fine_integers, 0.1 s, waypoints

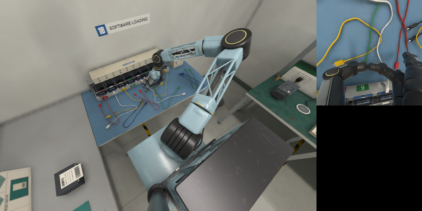R 601 -216 851, 2 19 -98, 7 98 19, 0, tips 0 -16 158, 30 100 175, 0 6 159, -30 93 177. Base. Camera -3 163 1632, 44 -31 -85, -57 -82 0
60052,-21563,85056,1056,31139,2940,0,0,-1607,15756,3034,9975,17462,0,640,15855,-3034,9288,17684,0,0,0

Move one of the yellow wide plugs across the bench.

60293,-22767,85035,-3242,31258,2695,1560,0,-2265,15750,3034,11874,16208,0,1910,16004,-3034,11414,16473,13,0,4
